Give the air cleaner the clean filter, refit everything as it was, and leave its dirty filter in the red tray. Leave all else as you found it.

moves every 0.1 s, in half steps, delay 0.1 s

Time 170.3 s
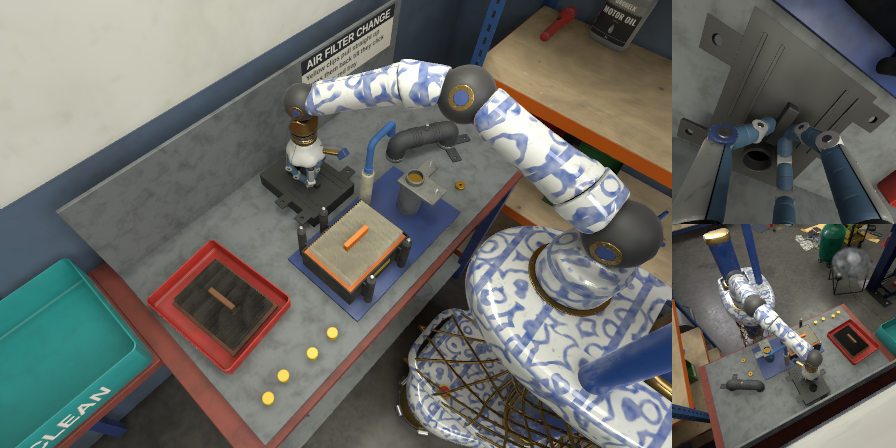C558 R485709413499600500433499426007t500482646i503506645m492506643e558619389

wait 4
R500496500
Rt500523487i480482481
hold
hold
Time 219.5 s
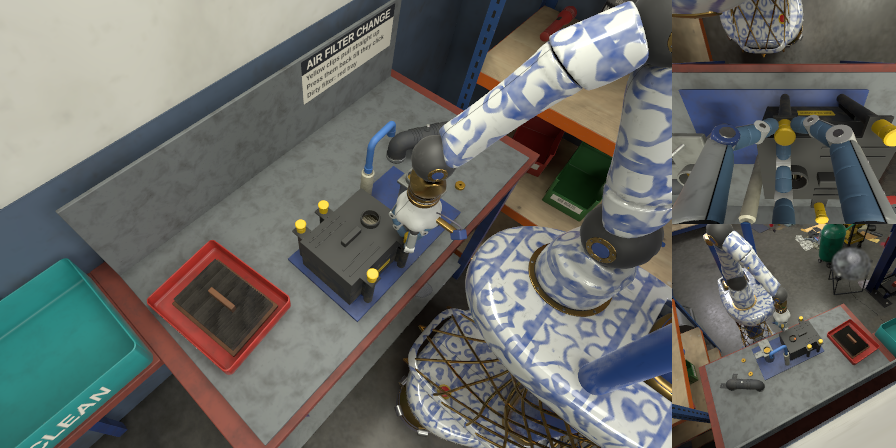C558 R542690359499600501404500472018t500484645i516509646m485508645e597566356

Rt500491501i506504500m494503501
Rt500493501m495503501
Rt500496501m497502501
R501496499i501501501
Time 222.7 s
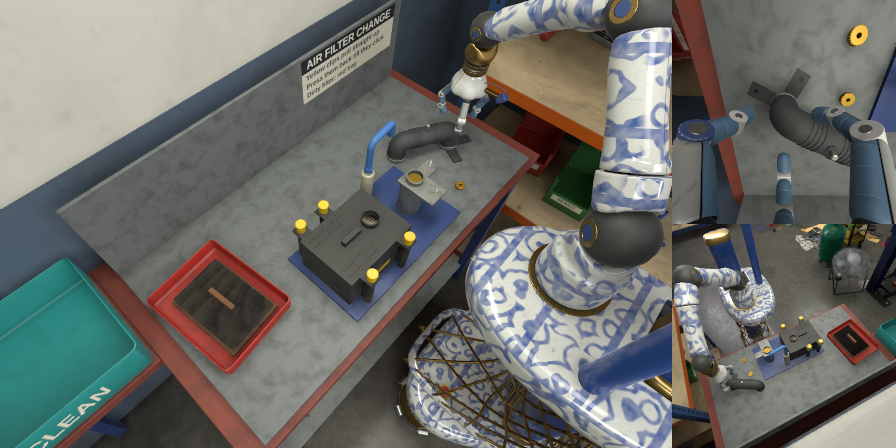C558 R585697457499600500404499470071t500456647i538522647m462522647e618589398

hold
hold
R493512504
R490528507
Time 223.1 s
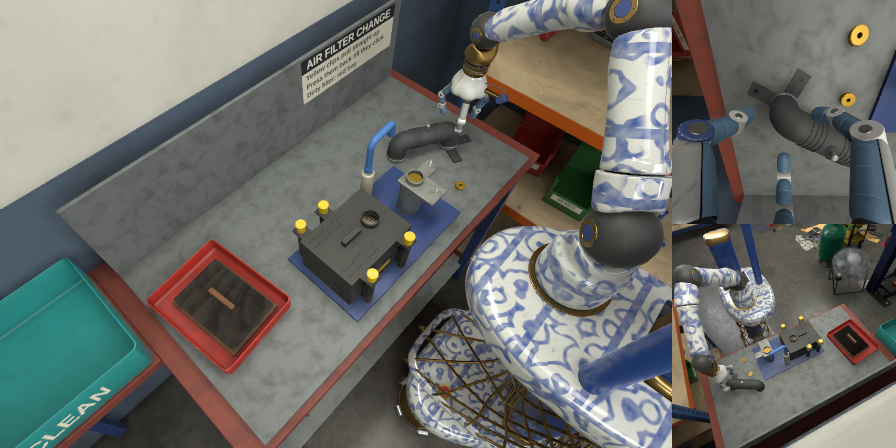C558 R584698458499600500404499470071t500456647i538522647m462522647e618590399

R493538507501498499500
R497540503
R497540500501500501500
R500540500
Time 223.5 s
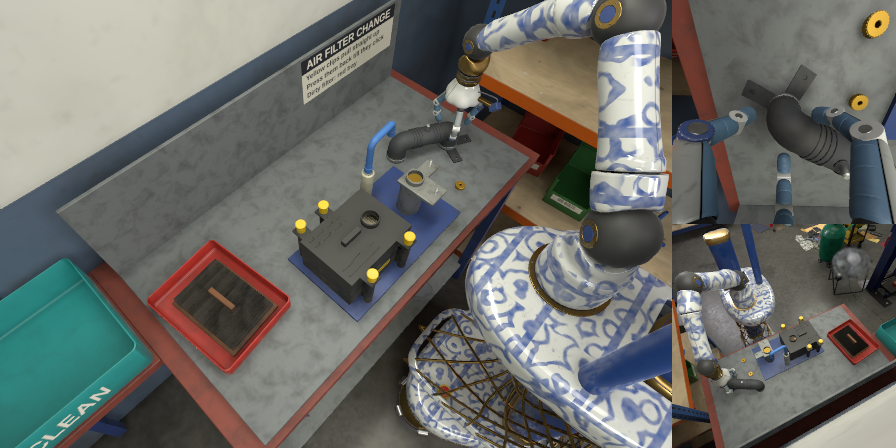C558 R583707458499600501405499470071t500456647i538522647m462522647e616594403

R501538501
R500532500
R500518500
R500504500
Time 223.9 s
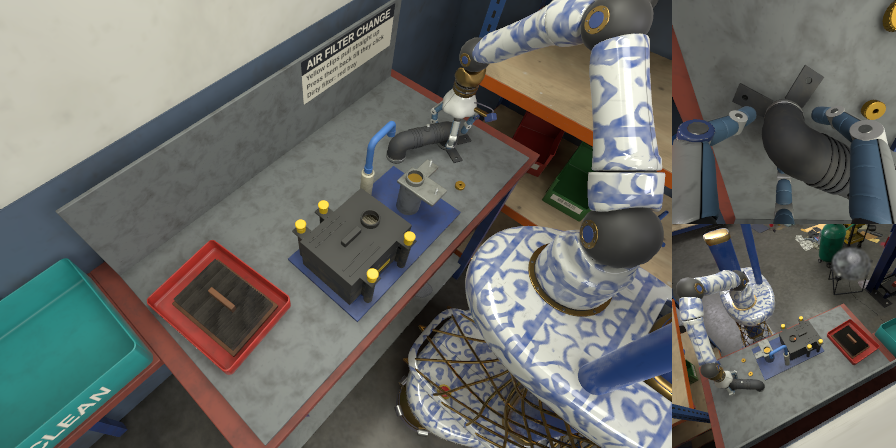C558 R583714459499600501405499470071t500456647i538522647m462522647e615598405

hold
Rt500503500i498498500m502499500
Rt500505500i496497500m504498500
Rt500505500
Rt500505500i495498500m504498500
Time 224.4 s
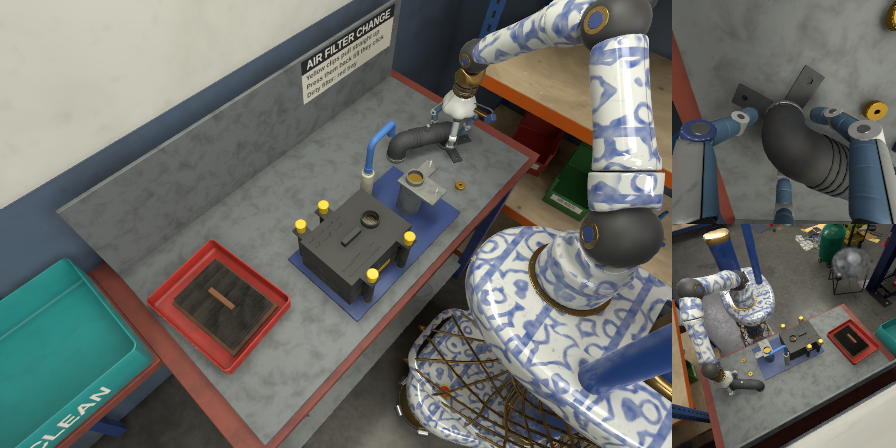C558 R583714459499600501405499470064t500460647i535520647m465520647e615598405

Rt500505500i495498500m504498500
Rt500505500i495498500m504497500
Rt500505500i495497500m504497500
Rt500505500i496497500m504497500
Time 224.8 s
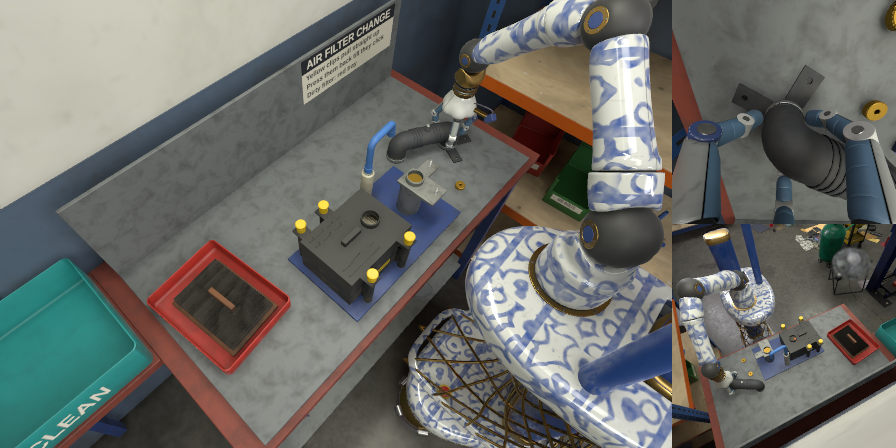C558 R583713459499600501405499470053t500466647i530517647m469518647e615598405

Rt500505500i496497500m505498500
Rt500500499i500499500m505498500
Rt500499500m505498500
Rt500506498i493495497m506497498
Rt500516496i481489493m515491494
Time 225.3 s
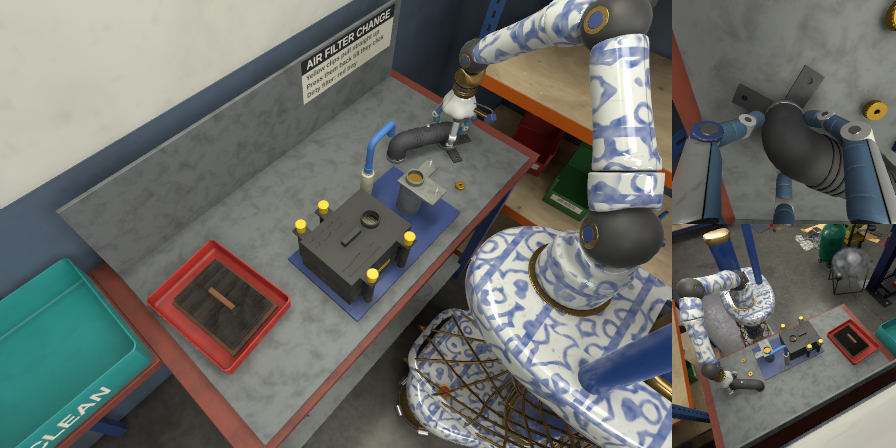C558 R583713459498600501405499470049t500467647i529516647m473515647e615598405

Rt500523492i472484487m523486488
Rt500523490i471484485m525485486
Rt500522491
Ri472483486
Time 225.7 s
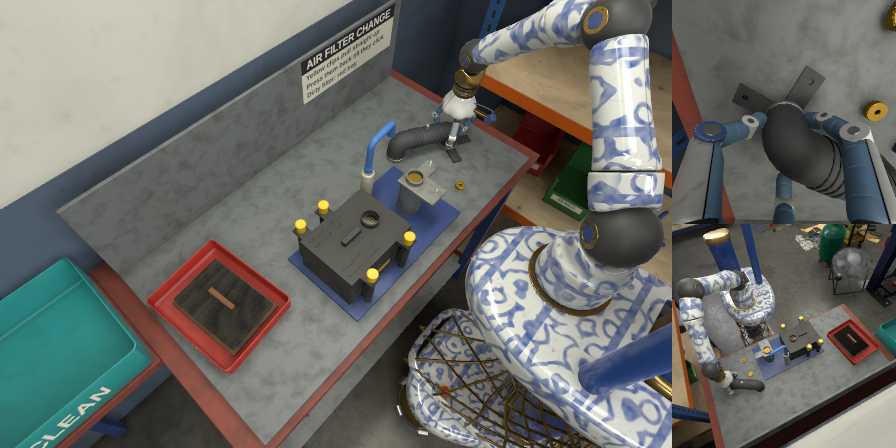C558 R583714459499600501405499470045t500470646i527517646m474515646e615598405

hold
hold
R500480500
R500456500500498500500
R498432496500492500500i473482485
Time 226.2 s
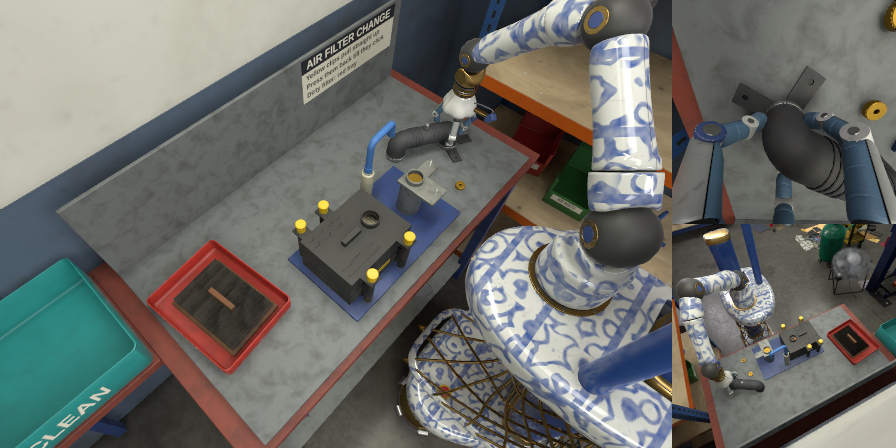C558 R583711459499600501405499470045t500470646i527517647m474515646e616595404

R498414490500488500500
R499406477499486501500
R494406462499484501500e521448451
R494418442497484500500e518446443
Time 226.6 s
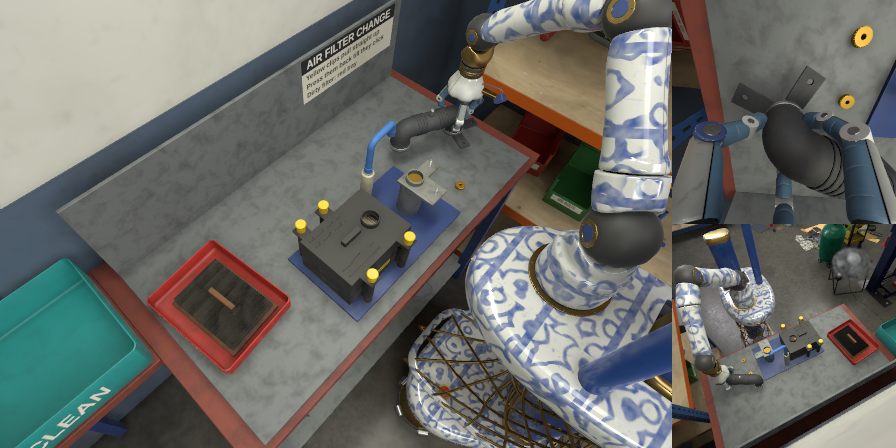C558 R583692455499600502408500461045t500470646i527517646m474515646e619584394

R492434424497484500500
R485452410499484501500i473481486m526486487
R481464403497484503500
R472472403496484502500
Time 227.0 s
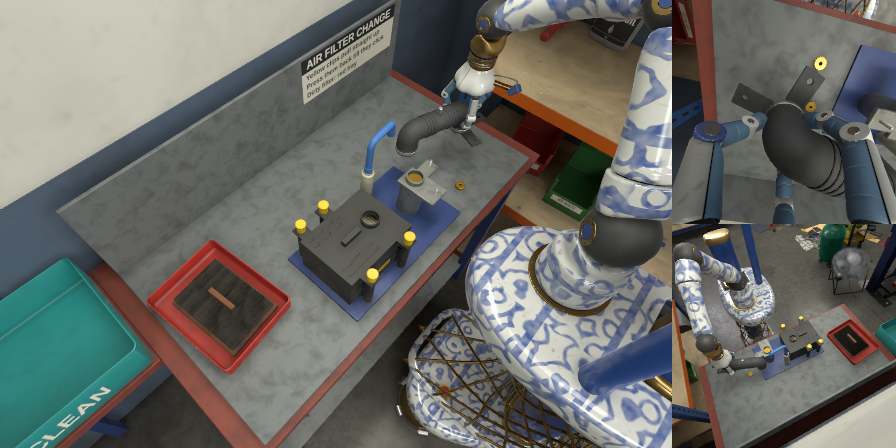C558 R580680438500600502413501450045t500470646i527517647m474515646e619572378

R460474408497484500500
R446472414497486500500
R435472420497486500500
R424476429496484502500
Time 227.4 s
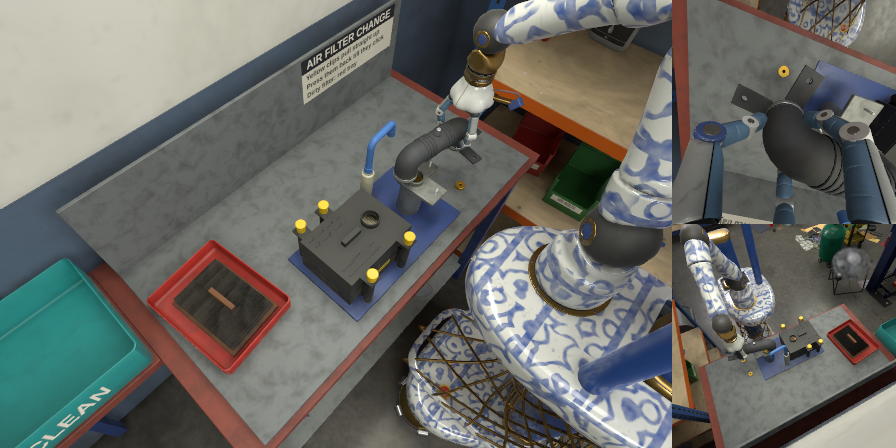C558 R571674418501600502420501441045t500470646i528516647m475515646e615566365

R419482438496484502500
R420496445497484500500
R429514450499482501500
R452528466497486503500
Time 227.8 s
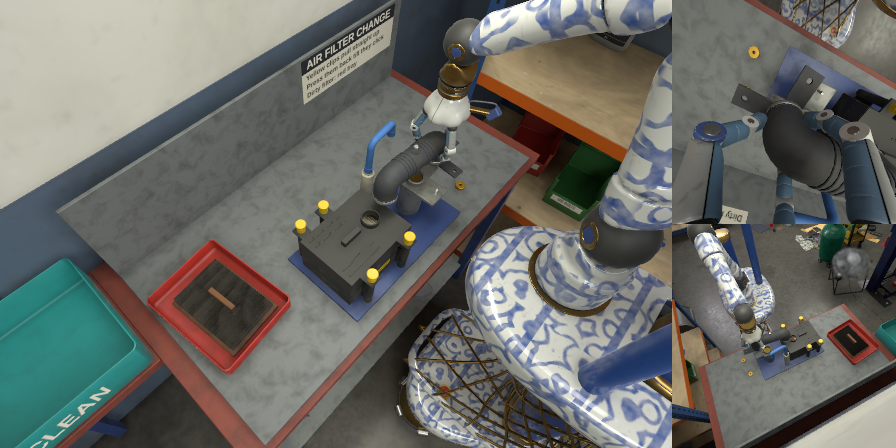C558 R555672405501600501428502431045t500470646i528516647m475515646e609566365

R478532485497492503500
R494522497499496501500
R499508499
Ri472481485
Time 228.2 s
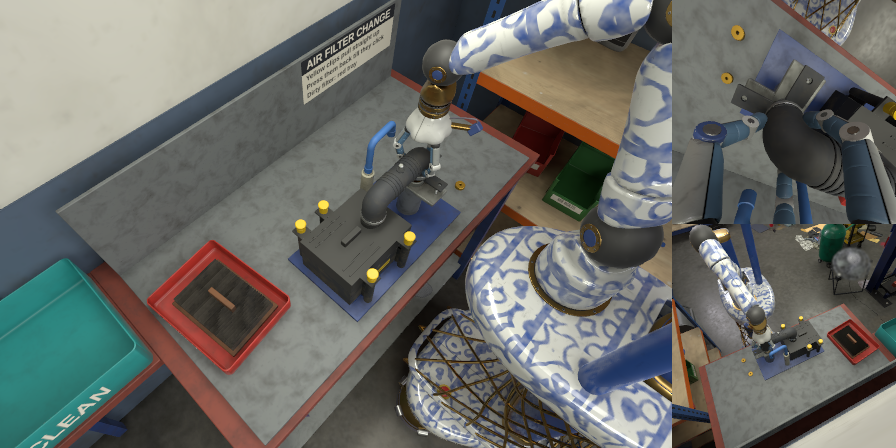C558 R550678401501600501432501427045t500470646i528516647m475515646e607568369

hold
hold
R499504501496502504500
R497510503493502507500
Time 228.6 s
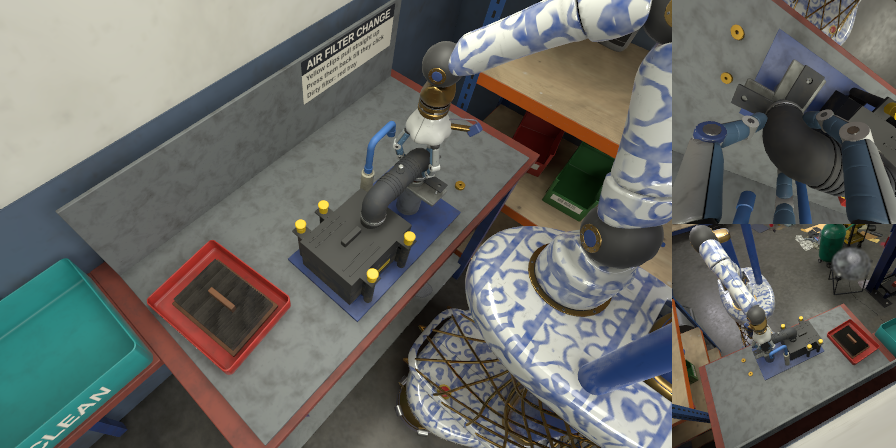C558 R550678401500600500431500427045t500470646i528516647m475515646e607568369

R497514503
R500514500
hold
R500500500
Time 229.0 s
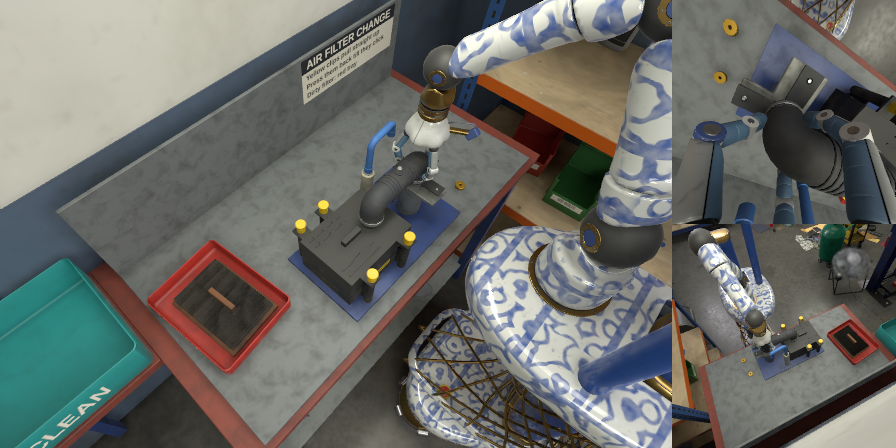C558 R549681402498600498431497428045t500470646i528516647m474515646e607569371

hold
hold
R500506500
R500514500
R500518500
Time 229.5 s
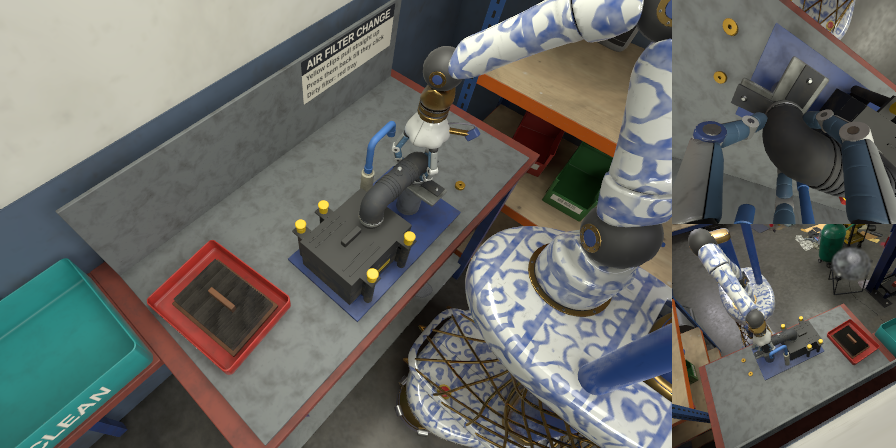C558 R549682402498600498431497428045t500470646i528516647m475515646e607570372

R500516500
R500508500
hold
hold
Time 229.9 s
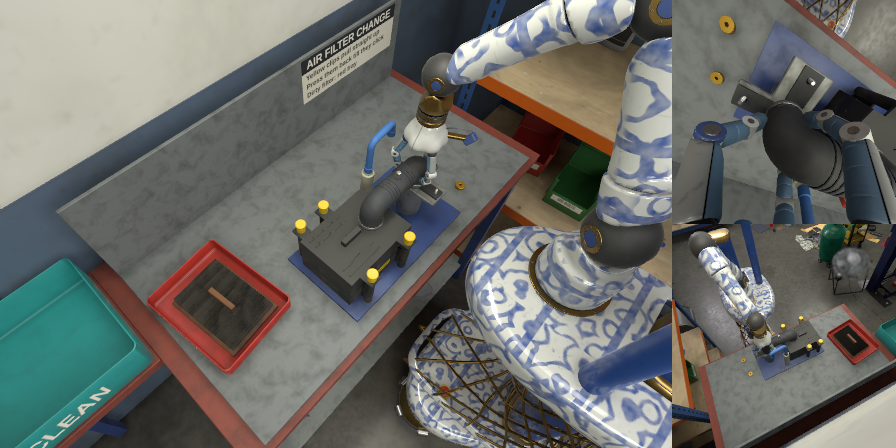C558 R549685402498600498431497427045t500471646i528516647m475516646e606571374

R500502500
R500502500499500499500t501515495i479485490m519488491
Rt500505499i492495498m507496498
Rt500499500i501500500m499500500
Rt500499500i501501500m499501500
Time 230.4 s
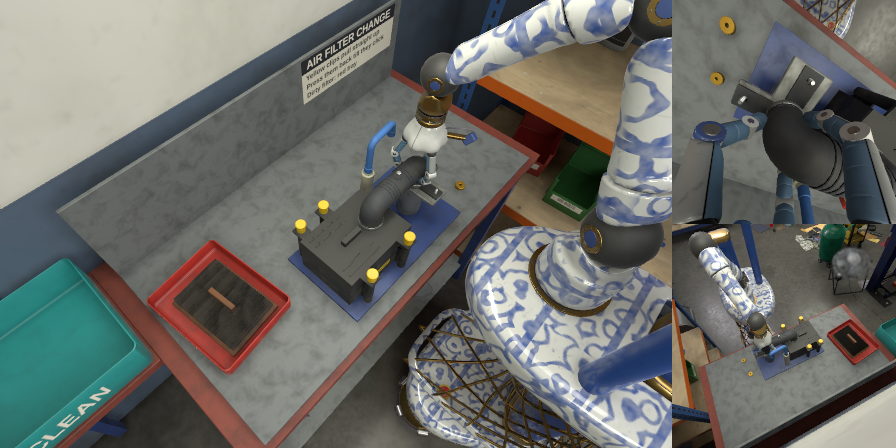C558 R549684402499600498431497427047t500469646i529517647m474516646e606571374

Rt500498500i501501500m499501500
Rt500498500i501501500m498501500
Rt500494500i504502500m495503500
Rt500489500i509505499m490505500
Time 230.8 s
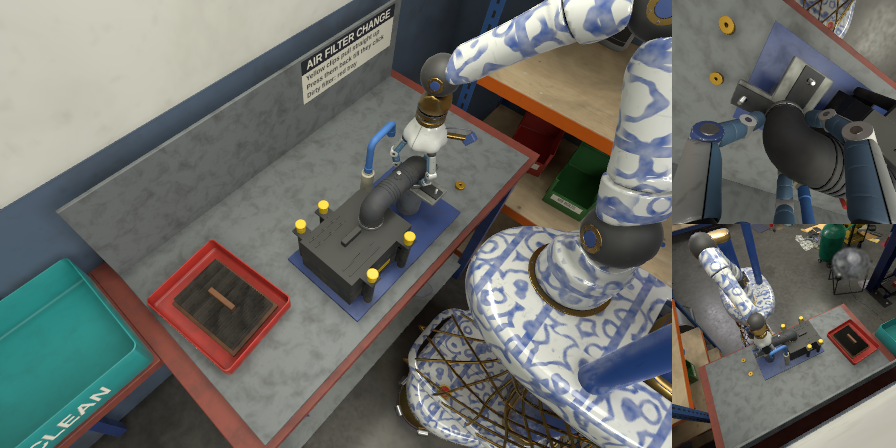C558 R549685402498600497431497427053t500466646i531518647m471518646e606571374

Ri508504499
hold
Ri502501500m497501500
hold
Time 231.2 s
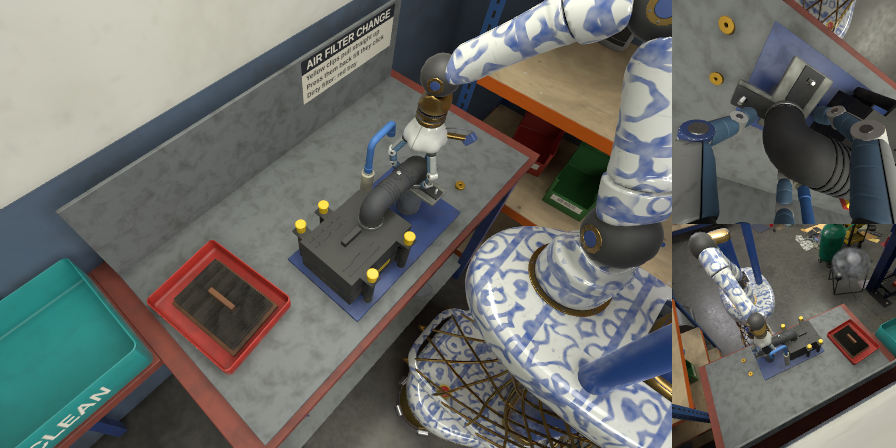C558 R549685402498600497431497427071t500457646i538522646m463522646e606571374

R500496500
R500480500
R500462500
R501454499e516486477
R501452499t500502500i498498500m502499500e516486477
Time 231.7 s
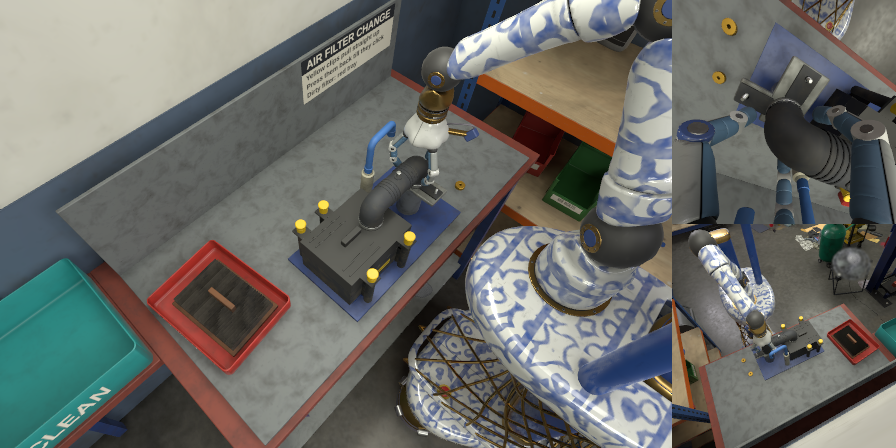C558 R549679402498600498431497428071t500457646i539522647m463522646e608569370

R500450500t500508500i493496500m507496500
R502448504t500512500i490494500m510494500
R512456522500500500500t500512500i490494500m510494500
R524472544t500511500i489494500m510494500
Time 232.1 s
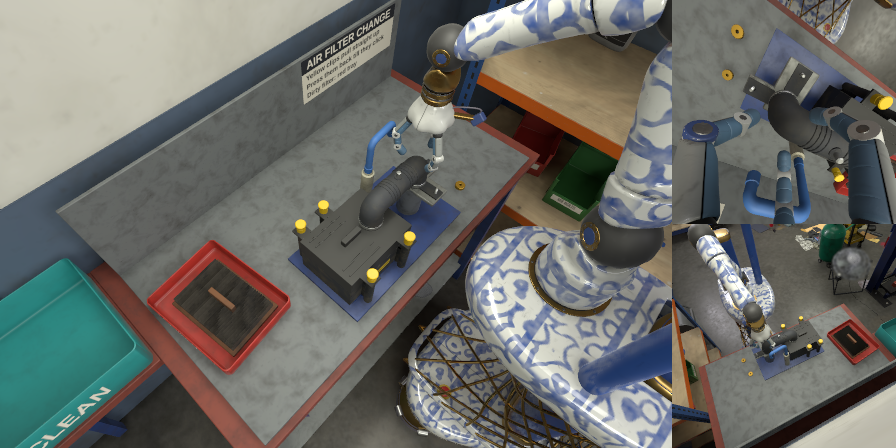C558 R550668402499600498431497427055t500466646i532518647m469518646e611566365

R533510561500500500500t500503499i496498499m504498499
R538542571t500510497i487493495m513493495
R539556575503500500500t500502500i497498500m502499500
R541558574t500505499i493496498m507496498
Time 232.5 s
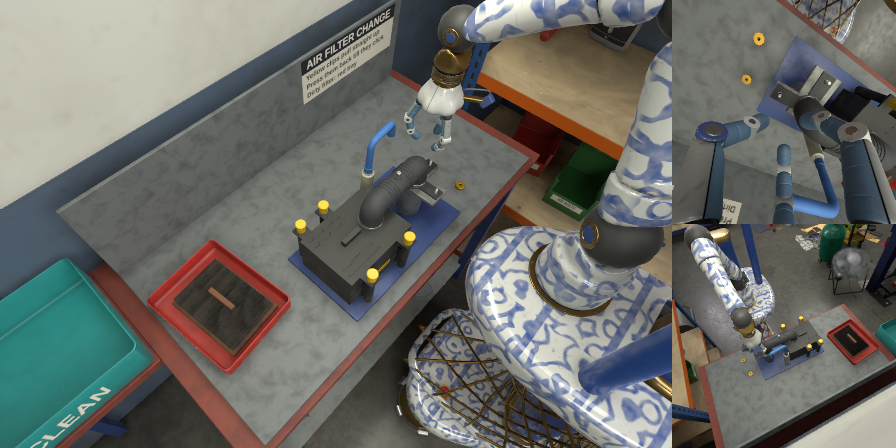C558 R557672416498600498431497428032t500475645i521512644m480512644e613570374

R539562569t500497502i503502503m497502503
R535566565t500504500i495497499m505497499
R526580549503502500500t500498502i503502502m496502502
R515590528504502498500t500498501
